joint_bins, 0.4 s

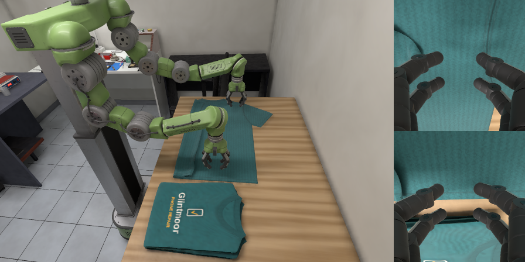R joints 4 -2 56 55 127 139 125, 534 -226 82, 0 0 -100, 100 -2 0, 35, tips 18 -26 146, 18 26 146, -18 26 146, -18 -26 147. L joints 6 32 26 45 135 127 -53, 635 260 81, 0 0 -100, 100 -2 0, 39, tips 19 28 147, 18 -28 147, -18 -27 147, -18 28 147. Torso joints 784. Base. Camera 569 -866 809, -13 76 -64, 99 11 -7

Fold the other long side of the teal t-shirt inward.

128 133 124 125 130 126 130 71 128 128 128 128 128 128 128 128 128 128 128 128 128 135 122 123 131 123 131 80 128 128 128 128 128 128 128 128 128 128 128 128 128 151 129 128
